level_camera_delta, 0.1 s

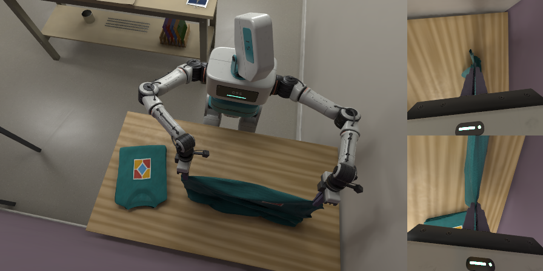R -86 1143 271, -6 96 -29, -19 -29 -94, 5. L 509 1142 150, -5 96 -28, -20 -29 -94, 4. Base. Camera 1384, 0 92 39, 100 0 0

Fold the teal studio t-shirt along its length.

R497461486490499502495 L499460488490499502501 B500500500
